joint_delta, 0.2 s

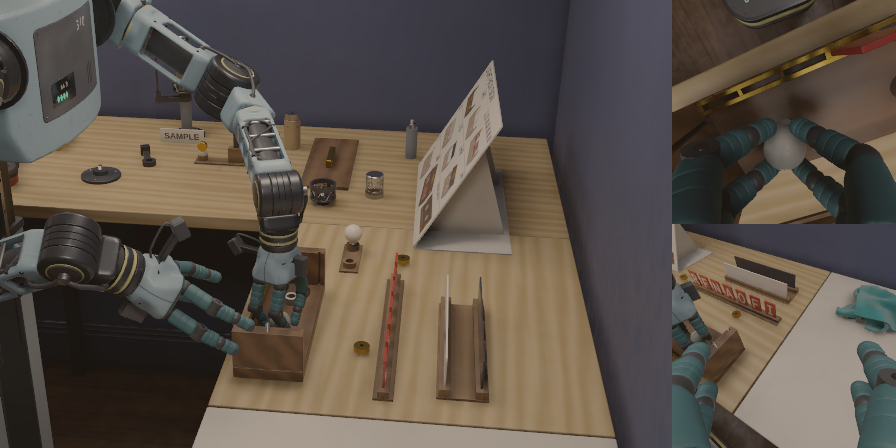R joints -19 28 30 124 72 -71 51, 451 -323 227, 67 47 -57, 57 -82 0, 112, tips 19 -66 131, 19 66 131, -19 66 131, -19 -66 131. L joints 63 -4 -88 58 65 -79 -45, 466 -68 62, 0 0 -100, 32 95 0, 9, tips 19 12 130, 19 -13 130, -19 -11 130, -19 14 131. Torso joints 789. Base. Camera 795 -1378 895, -16 88 -44, 98 19 1

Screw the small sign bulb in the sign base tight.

R501500500500500500500500t500500500i500500500m500500500r500500500 L493497510496489495556491t499498499i500506498m500504499r500494498 B500500500
